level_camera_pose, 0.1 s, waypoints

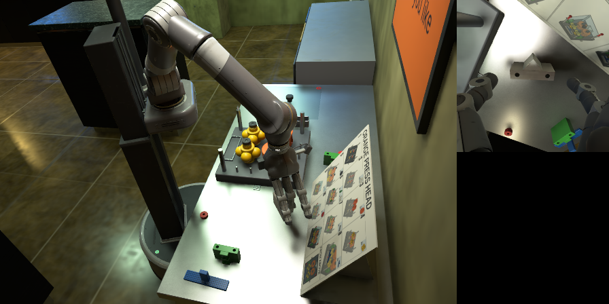R 62 772 719, 0 100 -1, 27 -2 -96, 115, tips 0 -70 176, 30 125 157, 0 68 178, -30 125 157. Base. Camera 863, -9 63 77, 99 14 0
R515693430500600499527498404115t500500500i500500500m500500500r500500500 B500500500

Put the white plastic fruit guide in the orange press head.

R515693430501600498527498404113t500502500r500501500 B500500499
